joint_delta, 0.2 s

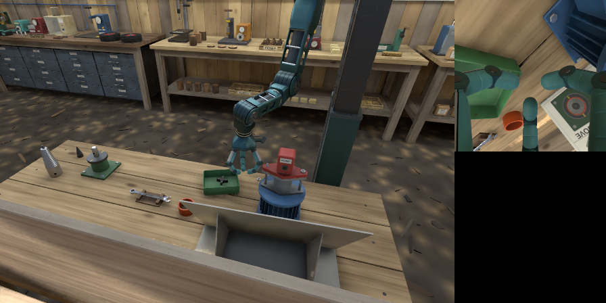R joints -69 10 82 -12 -105 -44, 201 352 90, -14 35 -93, -33 87 38, 30, tips 0 -23 137, 20 12 137, -20 11 136. Torso joints 833. Base. Camera 3 1066 692, 29 -78 -56, -94 -34 -1

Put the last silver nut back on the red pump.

R434454501373560356501t500500501i500500500m500500500 B500500500
